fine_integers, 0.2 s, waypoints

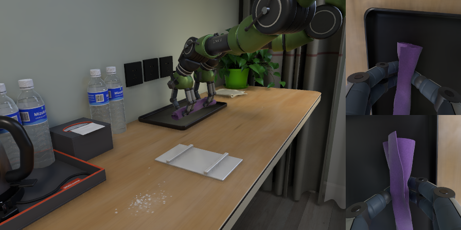R 642 -149 791, -1 0 -100, -100 1 1, 5, tips 0 -14 146, 12 8 147, -12 8 147. L 644 7 792, -1 0 -100, 100 -1 -1, 6, tips 0 12 145, 12 -12 147, -12 -11 146. Base. Camera 96 793 1077, 58 -76 -30, -80 -59 -4
64203,-14903,79086,22063,-22272,-112,534,0,-1398,14588,1151,842,14739,-1151,850,14734,64407,698,79225,-22249,-22060,95,628,0,1162,14545,1152,-1202,14679,-1152,-1149,14643,0,0,0

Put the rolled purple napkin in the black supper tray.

65131,-14882,78154,22081,-22290,-19,0,0,-666,14355,1151,80,14442,-1151,178,14508,65306,740,78200,-22305,-22097,51,52,0,490,14299,1152,-657,14521,-1151,-619,14504,-2,-4,-1
